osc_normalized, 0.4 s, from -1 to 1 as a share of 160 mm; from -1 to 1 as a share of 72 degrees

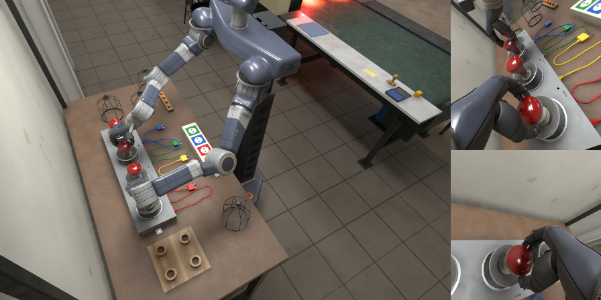R 573 -5 142, 0 -1 -100, 82 -58 0, 46, tips 5 16 123, 24 78 126, 6 76 125, -10 43 56, -22 42 51. L 575 290 140, 0 0 -100, -6 100 0, 51, tips 17 -12 125, 24 -79 125, 6 -78 125, -10 -43 56, -22 -42 51. Base. Camera 610 877 1117, -34 -52 -78, -88 48 6

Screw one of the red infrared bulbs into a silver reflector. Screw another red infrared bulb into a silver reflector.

[0.003, -0.002, -0.006, 0.000, 0.000, 0.000, -0.11, -0.082, -0.096, -0.002, 0.012, 0.074, 0.007, -0.002, 0.049, 0.007, 0.000, 0.000, 0.000, 0.000, 0.000, 0.000, -0.006, 0.004, -0.006, 0.007, 0.003, 0.307, -0.22, 0.012, 0.109, 0.009, -0.003, -0.062, 0.002, 0.000, -0.062, 0.009, -0.002, 0.009, 0.000, 0.000, 0.000, 0.000, 0.001, 0.001, 0.001]
